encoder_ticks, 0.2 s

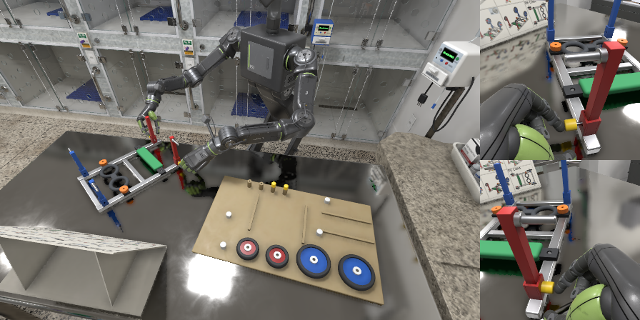R joints 46 27 -31 75 55 -53 39, 659 -139 37, 11 67 -74, 99 -13 2, 12, tips 15 27 124, 15 64 125, 7 43 74, -10 40 66, -21 39 60. L joints 62 35 -62 71 73 -40 42, 663 131 37, 5 -63 -78, -100 -5 -2, 13, tips 14 -27 124, 15 -67 125, 7 -43 74, -10 -40 66, -22 -39 60. Torso joints 436. Base. Camera 1010 780 725, -51 -51 -69, -71 70 1
2568,2350,1694,2902,2677,1450,2496,12,15,27,124,15,64,125,7,43,74,-10,40,66,-21,39,60,2754,2449,1341,2856,2880,1589,2531,13,14,-27,124,15,-67,125,7,-43,74,-10,-40,66,-22,-39,60,436,0,0,2048

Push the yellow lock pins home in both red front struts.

2569,2340,1688,2898,2687,1453,2488,12,14,26,124,17,64,125,6,43,74,-10,40,66,-21,40,59,2753,2440,1340,2861,2887,1591,2526,11,15,-27,124,18,-63,125,7,-44,74,-10,-40,66,-21,-39,59,436,0,0,2048
